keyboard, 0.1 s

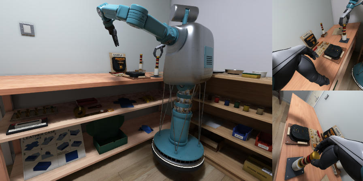R 228 -40 1352, -1 100 0, -99 -1 10, 25, tips 14 27 124, 24 67 125, 6 67 125. L -145 -105 976, 34 94 5, 13 0 -99, 81, tips 15 1 124, 21 -95 126, 5 -95 125. Base. Camera 996, 1 24 97, 100 -5 0

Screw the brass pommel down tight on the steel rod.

R> x15 thumb -3 -18 10 index 2 10 5 middle 0 9 5 L> x1
